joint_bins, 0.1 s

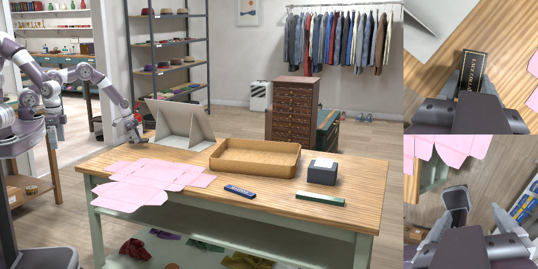R joints 17 -5 20 123 0 41 -17, 316 -266 1027, 0 0 -100, 0 -100 0, 94. L joints 17 56 10 78 23 19 -43, 586 323 836, 32 -3 -95, -9 -100 1, 53. Torso joints 706. Base. Camera 806 -1828 1514, 7 95 -30, 100 -8 -2

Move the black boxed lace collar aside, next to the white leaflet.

128 128 128 128 128 128 128 255 134 128 126 130 116 125 153 117 128 128 128 128
